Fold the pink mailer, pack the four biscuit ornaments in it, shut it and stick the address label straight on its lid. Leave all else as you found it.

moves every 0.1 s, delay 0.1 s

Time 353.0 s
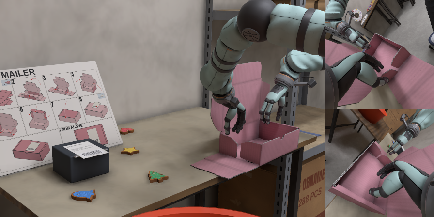C514 R589593589498600506419502441041t513513604i518566605m503566605e680538596 L552592555488599510424498435027t513480604i518441605m503441605e551508479

R486513495497503499500t500494500i500506500m500506500 L497497471504507507500t500507500i500494500m500493500
R492517497497503499500t500498500i500502500m500502500 L497499471505507507500t500502500i500498500m500498500
R497520498498503500500t500493500i500507500m500506500 L498500471505508508500t500507500i500493500m500493500
R500519499 L497501471504508508500t500502500i500498500m500498500
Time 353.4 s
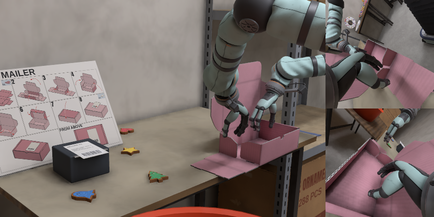C514 R583600587500600500417501445050t512508605i518571605m503571605e673542593 L550591543479596520417493444037t513485604i518436605m503436605e547503467

R501512499 L496504472504508507500t500507500i500493500m500493500
R501503499500500500500 L494507473505508507500t500502500i500498500m500498500
L493510474505507508500t500507500i500494500m500494500
L492512476504507508500t500502500i500498500m500498500
